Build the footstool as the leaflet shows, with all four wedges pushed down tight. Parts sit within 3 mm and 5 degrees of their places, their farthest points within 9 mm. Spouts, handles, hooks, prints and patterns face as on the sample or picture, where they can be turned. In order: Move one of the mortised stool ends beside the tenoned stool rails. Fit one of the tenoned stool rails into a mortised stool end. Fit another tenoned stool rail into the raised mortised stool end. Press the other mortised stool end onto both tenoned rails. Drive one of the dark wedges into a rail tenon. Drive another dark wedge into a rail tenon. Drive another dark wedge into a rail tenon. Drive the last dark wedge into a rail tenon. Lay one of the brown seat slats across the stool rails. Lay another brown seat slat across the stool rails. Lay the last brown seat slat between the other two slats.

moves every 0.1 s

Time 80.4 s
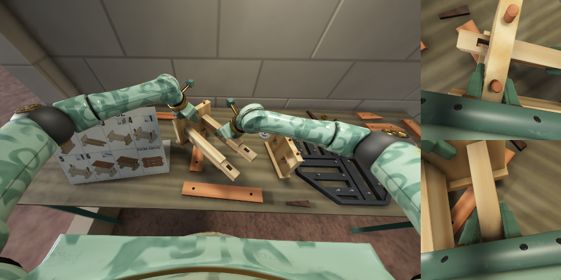C553 R510617354459579546574499567030e595564293 L483611367533589530568499426022e409555305

R500499500 L505496493497503497500
R500499499 L503496494497501498500
R500499498502500502500 L502496495498500498500
R501500498 L501497496498500499500
R501500498502500501500 L501497497
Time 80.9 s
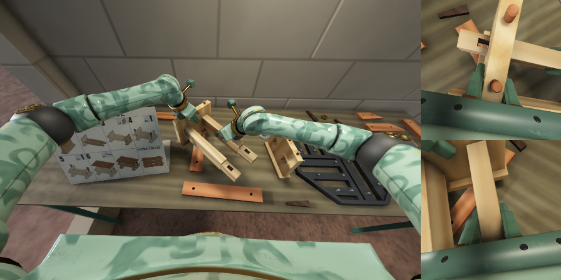C553 R511618354458578547574499567030e596565292 L484611366533590530568499427022e409555305

R501499499502500501500 L500497498499500499500
R500499499
hold
hold
hold
R500499499500500501522
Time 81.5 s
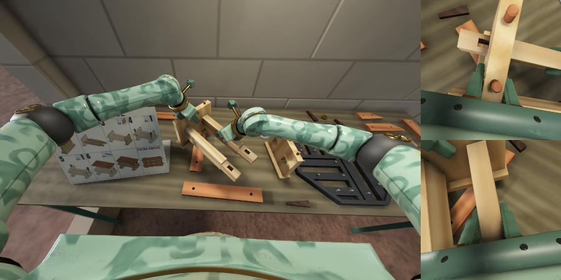C553 R511618354458577548574499567030e596565292 L483611366533589530568499427022e409555305

hold
hold
R501500498
R501496497
R502489496
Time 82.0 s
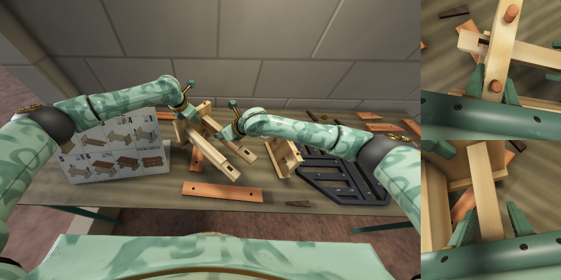C553 R511618354457577548574499567052e597565291 L483611366533590530568500427022e409555305

R506479493 L500495499498499498500
R511467488500501500500 L499495500498497499500
R517461481498504500500 L497495501499493499500
R524461475497506499500 L494496502499490498500
R531468472496508499500 L492496504498488498500
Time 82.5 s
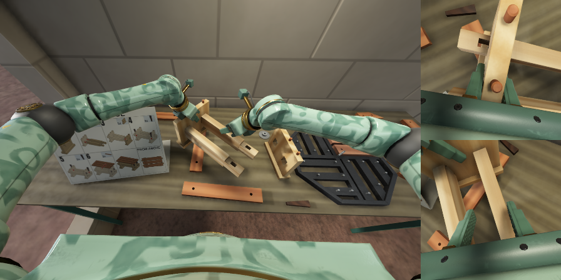C553 R518601346460578548577501563052e606557288 L482611368529590534575500434022e409554305

R538476471495510499500 L491496505498486499500
R544485472494512499500 L491496506499485499500
R549493474494514499500 L491496505499485498500
R553499477494515498500 L491496505499486498500
R555501482494515498500 L492495504499487498500
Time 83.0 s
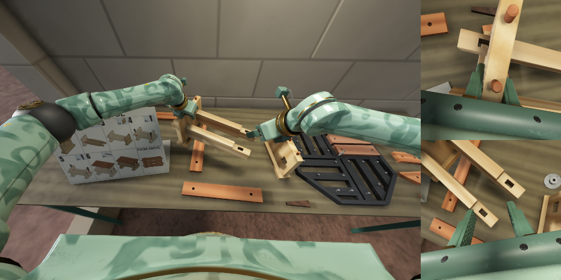C553 R543594332472583549590504544052e623548273 L477612372517590540591501459022e411553306

R557502489494516497500 L493495503499489498500
R558502495495518496500 L497495501499493498500
R556505502495517496500 L498496500499497498500
R551510508496515496500
R540516513497511496500e503496494 L500496498500500497500
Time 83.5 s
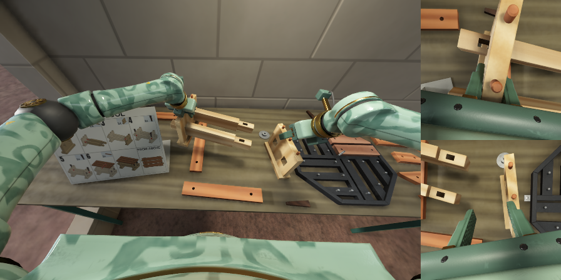C553 R572597331492588546599502515052e631543258 L475611374512590541596501470022e412552307

R527522515499507497500e499503501 L501496498
R515522513e498507503 L500496498500500497500
R506517506500501500500
R501508501 L501495498
R500502499
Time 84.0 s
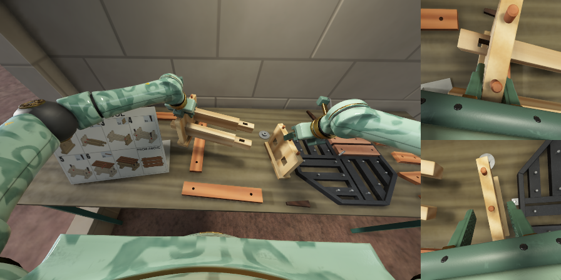C553 R581606336496589545600500508052e631545258 L475611374513590542596500470022e411553307

R500500499
hold
hold
L500496498
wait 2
R499498498
hold
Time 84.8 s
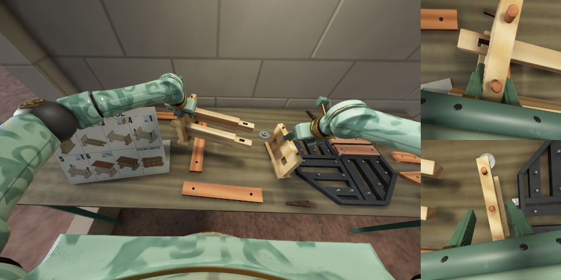C553 R580606336496589545600500508052e631545258 L475611374513590542596500470022e411553307

hold
hold
R501502500
R500506500
R500512501
R500517501
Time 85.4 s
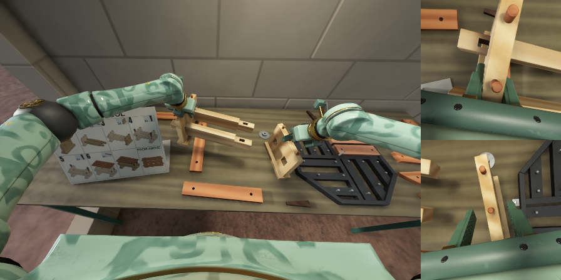C553 R581610337497589545600500508052e630546259 L475611374513590542595500470022e411553307

R500521502
R499523502500500499500
R499523502
R500521502500500500500
R500517502
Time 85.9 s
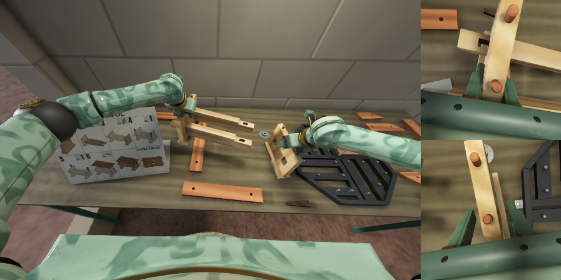C553 R581623338497589545600499508052e628552262 L475611374513590542595500470022e411553307

R500513501
R500508500
R500504499
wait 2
R499499499500500500460
R500499499500500500460
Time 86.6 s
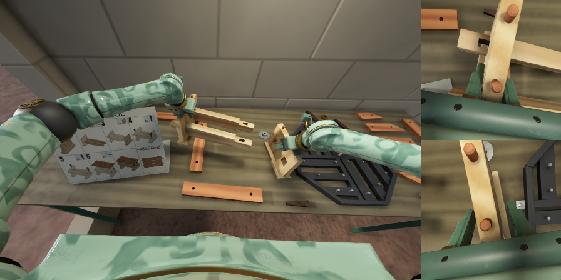C553 R580626339497589545600499508052e627554263 L475611374513590542596500470022e411553307

R500499499500500500460
hold
R500499499500500500460
R500499499500500500479
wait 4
R499492499
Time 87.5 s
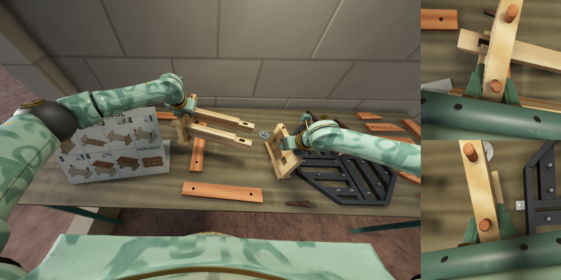C553 R580626339497589545600499508022e627554263 L475611374513590542596500470022e411553307

R498485499500502500500 L501496498499500497500
R492478503501505501500
R485474506501509501500 L500495497500500497500
R476477510501514502500
R471485512501517503500e481504529 L500496498
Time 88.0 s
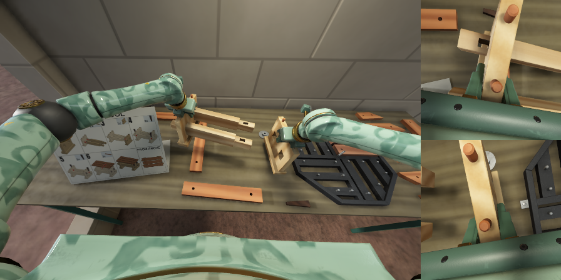C553 R574617342502589545600501494022e624553268 L475611374514590542595499470022e411553306

R469490513501517503500e477504532
R470491512501515502500e476504530
R472495509501511502500e476505525
R474498507501506501500e479505520
R481499504e484504514
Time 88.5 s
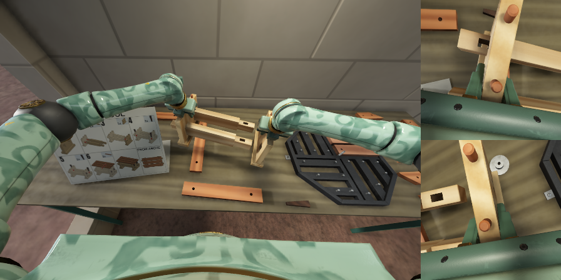C553 R559615349510589544595504470022e612556283 L475611374514590542595499470022e411553306

R489499501500501501500e491502508
R495498500e497500503
Re499500501
R500497498
hold
hold
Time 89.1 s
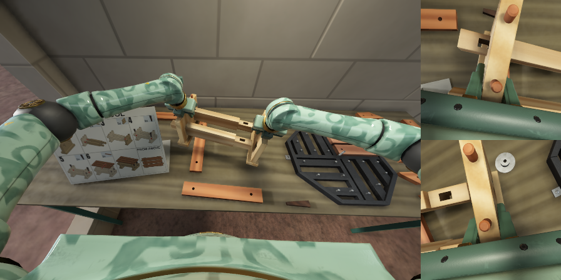C553 R556616350510589544595505469022e610556285 L475611374514590542595499470022e411553306

hold
R499497498
R498497499
R495497499
R494497500
R493497500
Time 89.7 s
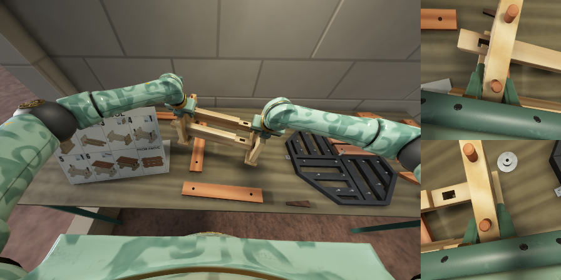C553 R554616350510589544595505469022e609557286 L475611374514590542595499470022e411553306

R492497500
R492497500
R493497500
R494496500
R495496500
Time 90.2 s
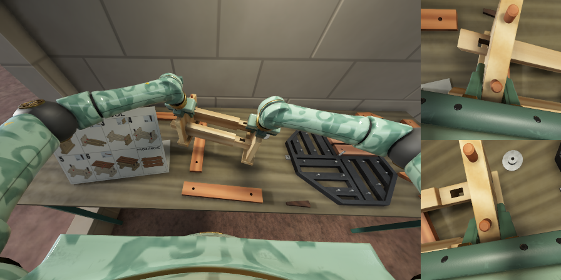C553 R550615351510589544595504470022e606557288 L475611374514590542595499470022e411553306

R495497500
R496497499
hold
hold
hold
R497496499
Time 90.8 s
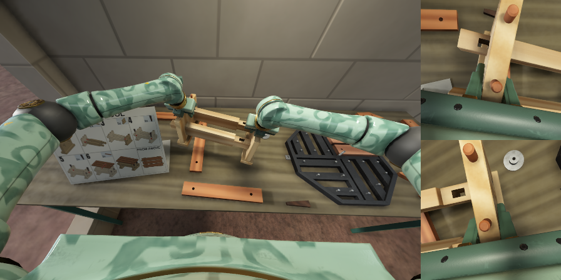C553 R549615352510589544595504470022e605557289 L475611374513590542595500470022e411553306

R494496499 L502496497500500498500
R490496501
R487496502 L503496496500501499500
R483496502 L505496496
R481495503501500504500 L507496496499500498500
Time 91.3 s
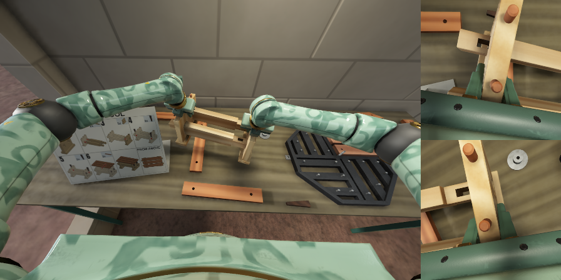C553 R546616353512589543595502469022e601557292 L473611375510590543595503470022e411552306

R481495503 L508496495499500498500
R480495503
R481495502502499504500 L509497494
R483494502502501505500
R485495502 L509497494
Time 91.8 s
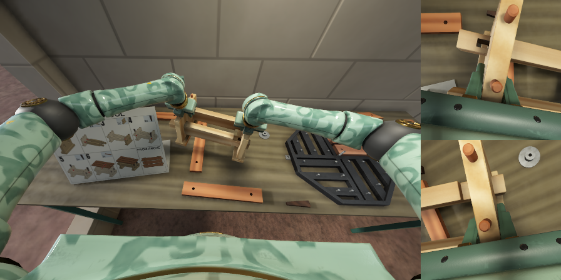C553 R539615355509590544596504471022e596558294 L474611375509590543595505470022e412552307

R486495502502502505500 L509496494499499494500
R486495501502499505500 L510496494499501494500
R487495500 L509496494498501493500
R488495500502500505500 L509496494
R488495501 L509496494498500493500
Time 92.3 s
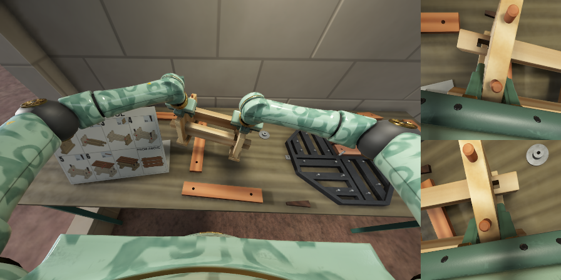C553 R535615356507589545596507472022e594559296 L475611374511590543595503469022e412552307

R487495501502502505500 L510496494
R487495501 L510496493497499493500
R487495500501498505500 L509496494498501493500
R489495500502499506500 L509497494498501493500
R489494499
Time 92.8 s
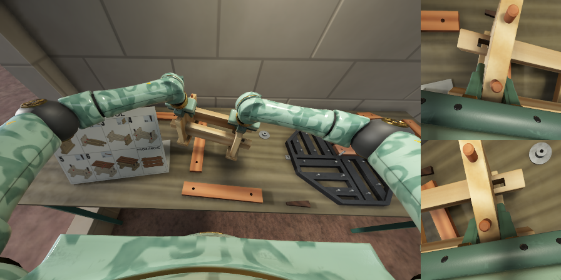C553 R533615357508589545595507470022e592559297 L475611374511590543596502471022e412553307

R490494499
R491494499502499505500 L510496494498501494500
R493495498501499504500 L509496494499501495500
R494495498501499503500 L508497494499501496500
R495495497501499502500 L506497495499501497500
R496495497500500501500 L505497495500501498500
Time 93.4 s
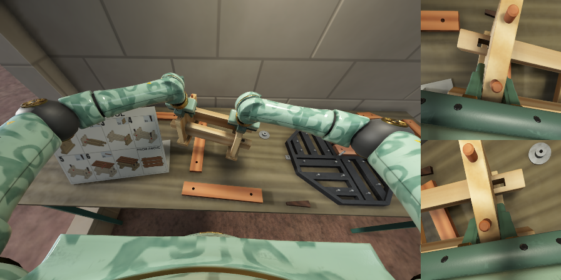C553 R533615357508589544595506470022e592559297 L475611374511590543596502471022e412552307

R497495498 L503496496
R498496498500499501500 L503496496500500498500
L502496497500500499500
hold
R498496498501500500500
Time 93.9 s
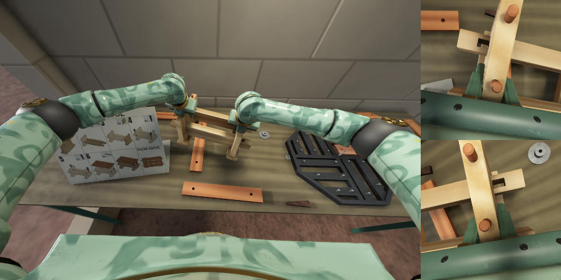C553 R533615357508589544595506470022e591559297 L475611374510590543596503471022e412552307

hold
hold
R504497495 L507499493500500498500
R511498492500499499500 L514501489500499498500
R522500487e521496490 L525503482499499498500
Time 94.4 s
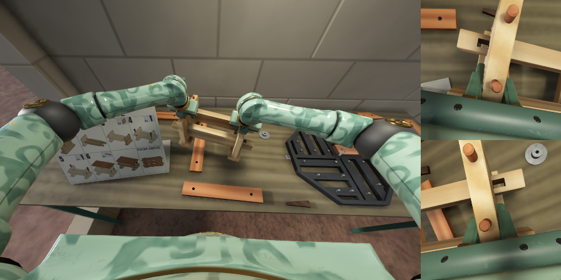C553 R536615355509589544595505470022e594559296 L477612372511590543596502471022e413553307

R532502481500498500500e530496483 L535504477499498498500
R539502478501498499500e536497477 L542505472500498497500
R541501476500498499500e536496474 L543504470500498497500
R540500476500498499500e535494471 L543503470499498497500
R540500476500498499500e534494468 L543503470499498497500
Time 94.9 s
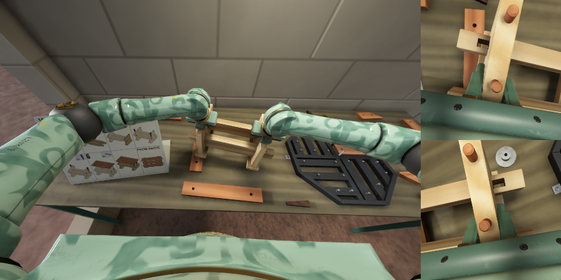C553 R556618345510589544597502474022e612557283 L497616360511590543597500475022e425556309

R540501477500498499500e531492468 L543504470499498497500
R538502478500498499500 L541505471499498497500
R531505482 L534508476
R521509486500499500500 L524511482499499497500
R509512491 L513513489
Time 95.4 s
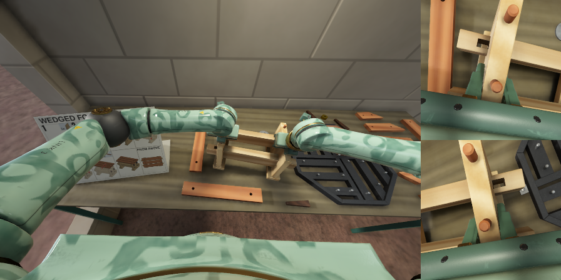C553 R575622335510589544597500477022e624554268 L515622348511590543598498478022e438561309

R502511496 L506512494
R498507498 L502507496e506503500
R497504499500500501526 L502505497500500501526e504499500
hold
R499500498 L500501498
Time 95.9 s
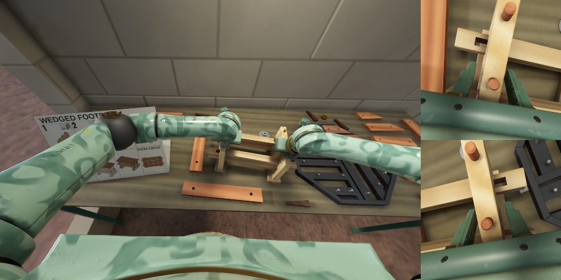C553 R575626335510589544597500478048e624556268 L517626347511590543598499478048e442563309

hold
hold
hold
hold
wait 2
R500500500 L499500501
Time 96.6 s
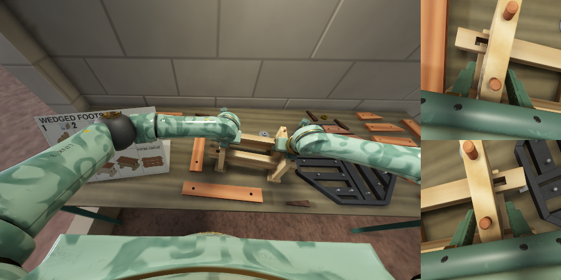C553 R575626334510589544597501477048e624556267 L517626347511590542598499478048e441563308

hold
hold
hold
R500494499 L499493498
R499487498 L499485497
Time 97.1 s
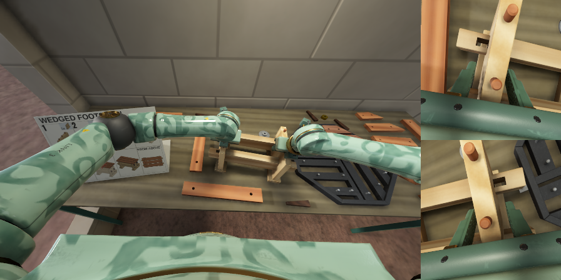C553 R575625334510589544597501477048e624556267 L516625347511590542598499478048e441562308

R499476496 L499472496
R499467494 L499463493
R501460494500501499500 L497459489500502500500
R502457494 L494461484500505500500
R501462495500501499500 L489470478500510501500
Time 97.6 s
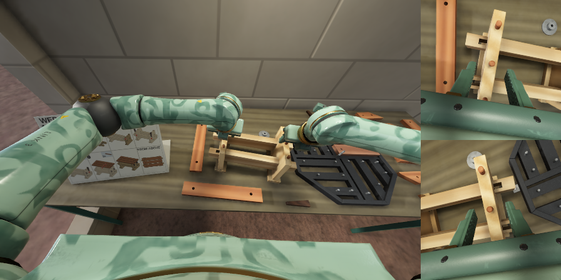C553 R576606332511589544597500477048e627548265 L514606341513590542596498473048e436553312

R500470497 L486480472500514501500
R498480499500500500500 L484486468499516501500
R497489500500499501500 L483489467499518502500
R498495500 L484491467499518502500
L486491469499518502496
